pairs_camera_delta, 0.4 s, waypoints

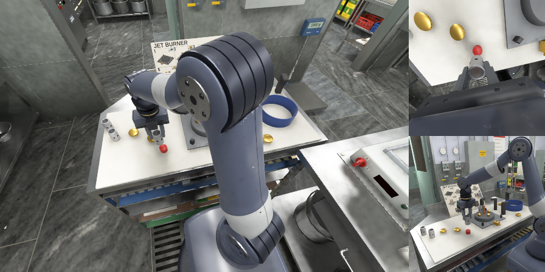R -181 -5 648, -1 62 78, 97 -18 16, 35. Base. Head -14 52. Camera 647, 0 -61 -79

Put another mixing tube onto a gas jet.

position x=+137 y=-56 z=+43 rotation rx=+0.2 ry=+0.2 rz=-0.1 grip=-34 | base forward=+0 left=+0 turn_left=+0.0
